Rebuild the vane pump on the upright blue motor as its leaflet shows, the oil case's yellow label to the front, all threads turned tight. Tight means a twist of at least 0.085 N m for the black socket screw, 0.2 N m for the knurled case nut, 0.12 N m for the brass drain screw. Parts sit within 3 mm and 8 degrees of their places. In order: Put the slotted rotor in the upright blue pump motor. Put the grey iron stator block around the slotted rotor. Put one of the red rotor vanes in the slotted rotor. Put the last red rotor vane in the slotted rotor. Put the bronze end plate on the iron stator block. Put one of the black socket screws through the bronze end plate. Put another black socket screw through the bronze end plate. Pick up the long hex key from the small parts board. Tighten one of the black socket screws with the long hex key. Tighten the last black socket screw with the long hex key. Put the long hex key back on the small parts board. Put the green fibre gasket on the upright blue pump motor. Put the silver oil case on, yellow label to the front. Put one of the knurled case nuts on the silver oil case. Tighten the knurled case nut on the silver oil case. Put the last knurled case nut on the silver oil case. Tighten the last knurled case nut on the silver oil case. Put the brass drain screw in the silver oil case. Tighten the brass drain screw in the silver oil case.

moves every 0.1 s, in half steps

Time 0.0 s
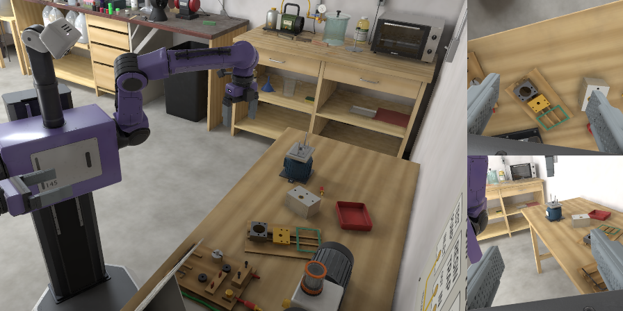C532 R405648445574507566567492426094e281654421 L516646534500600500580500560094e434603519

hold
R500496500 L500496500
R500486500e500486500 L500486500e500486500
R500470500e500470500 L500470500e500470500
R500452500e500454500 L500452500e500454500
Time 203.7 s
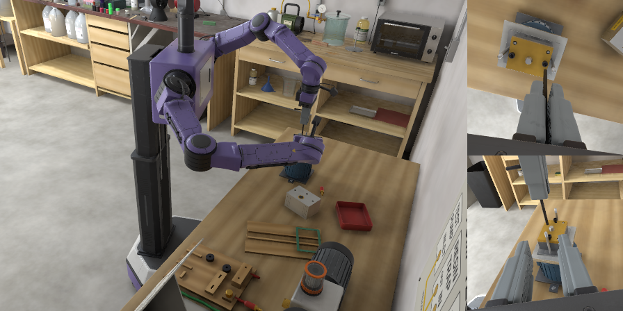C532 R578669553514531594599500485029e487650490 L582670585500600500471500404008e540598655

L500498500500360500500
L499500498500358500500
L500500500500358500500
L501500502502358499500e484488484
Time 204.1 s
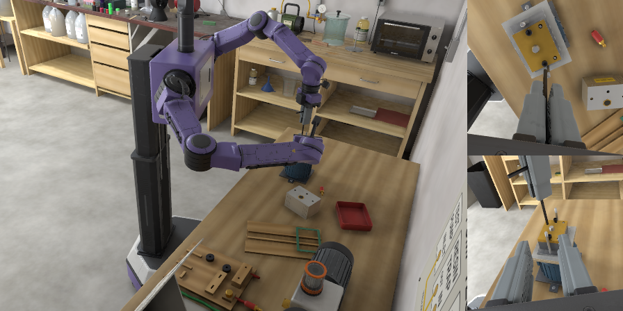C532 R578669553514531594599500485029e487650490 L582670585500600500553500415008e538596654

L498500501502360499500
L498502501500360500500
L498504501500362500500
L498506501500374500500
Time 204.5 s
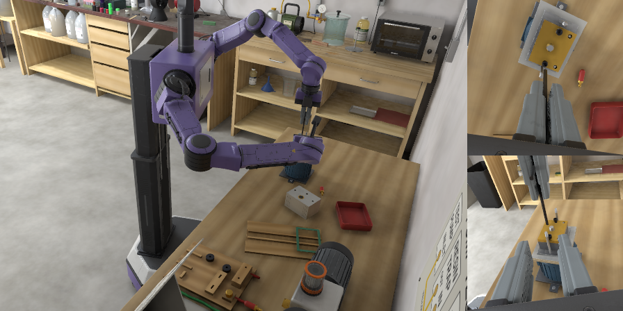C532 R578669553514531594599500485029e487650490 L582671585500600500599500483008e536594651

L500506500500396500500e486492483
L500502500500434500500
L500502500500468500500
L500500500
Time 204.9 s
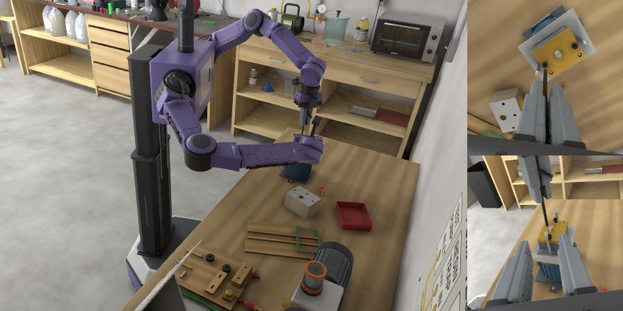C532 R578669553514531594599500485029e487650490 L582672585500600500596500529008e534593649

hold
hold
L500506500500498500500
L499514498
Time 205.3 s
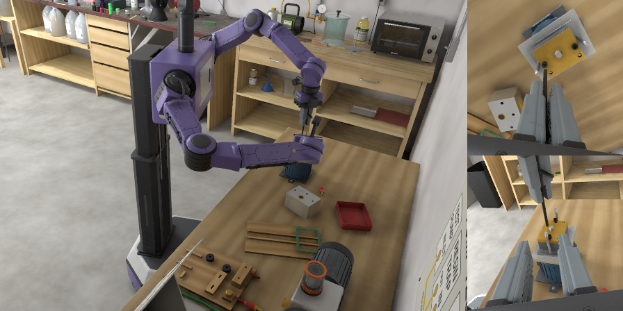C532 R578669553514531594599500485029e487650490 L582672585500600500595500531008e534593649

L499522498
L499524498
L500522500
L498518501
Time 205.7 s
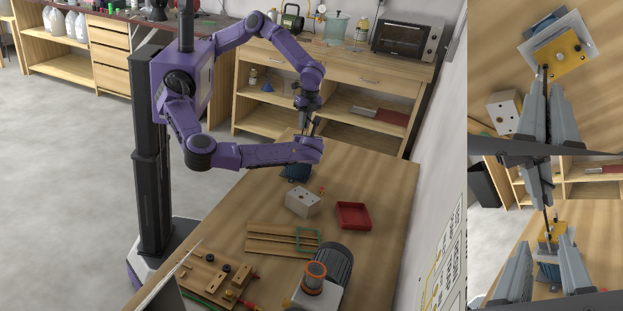C532 R578669553514531594599500485029e487650490 L582676585500600501595500532008e535594648

L500514503
L498512501
L500512500
L500510500
